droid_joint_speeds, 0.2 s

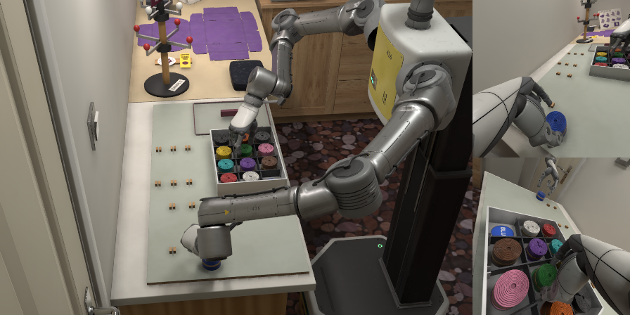R joints 41 57 -72 128 30 -53 44, 510 -118 59, 0 0 -100, 70 72 0, 30, tips 13 17 134, 16 79 135, 7 48 68, -11 47 60. L joints 66 64 -84 72 142 -48 -42, 655 334 77, -30 -31 -90, -72 70 0, 40, tips 12 -12 134, 17 -89 135, 7 -47 80, -11 -43 71. Torso joints 780. Base. Camera 698 1384 1217, -8 -78 -62, -99 10 0

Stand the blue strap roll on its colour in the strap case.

[0.00, -0.02, 0.00, -0.01, -0.01, -0.01, 0.00, 0.84, -0.010, -0.065, 0.015, -0.015, 0.063, 0.019, 0.000, 0.000, 0.000, 0.000, 0.000, 0.000, -0.05, -0.05, 0.02, -0.06, -0.01, 0.00, -0.04, 0.65, 0.001, -0.013, 0.000, -0.005, 0.024, 0.000, 0.000, 0.000, 0.000, 0.000, 0.000, 0.000, -0.001, 0.000, 0.000, 0.00]
